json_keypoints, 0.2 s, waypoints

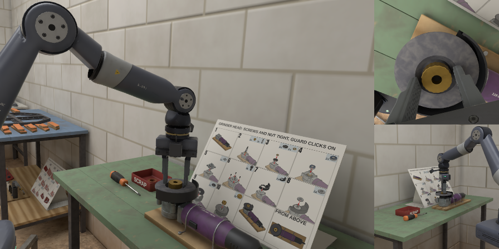R 572 100 123, 1 -1 -100, 92 -38 1, 46. Camera 348 -617 411, 32 93 -17, 95 -32 6
{"arm": {"points": [571.7, 100.9, 242.5, 541.9, 112.7, 122.3, 603.0, 87.4, 122.8]}}

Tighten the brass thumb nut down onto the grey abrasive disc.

{"arm": {"points": [571.3, 99.4, 241.8, 539.4, 95.5, 121.5, 605.1, 102.5, 122.0]}}
